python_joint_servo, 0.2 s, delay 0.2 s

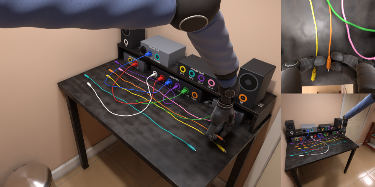R joints 52 94 -104 66 -40 19 130, 264 -1076 4, 0 -3 -100, 52 -85 2, 14, tips 0 -19 157, 15 17 159, -15 18 159. Torso joints 829. Base. Camera -411 -650 775, 80 -10 -60, -12 -99 1
arm.servo_j([0.901, 1.647, -1.822, 1.158, -0.692, 0.336, 2.273])
arm.gripper.move(0.014)
arm.move_thumb(0.000, -0.019, 0.157)
arm.move_index(0.015, 0.017, 0.159)
arm.move_middle(-0.015, 0.018, 0.159)
torso.move(0.829)
base.move(0.000, 0.000, 0.000)

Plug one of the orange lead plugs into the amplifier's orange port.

arm.servo_j([0.893, 1.665, -1.829, 1.202, -0.668, 0.316, 2.294])
arm.gripper.move(0.018)
arm.move_thumb(0.000, -0.021, 0.159)
arm.move_index(0.015, 0.019, 0.160)
arm.move_middle(-0.015, 0.020, 0.160)
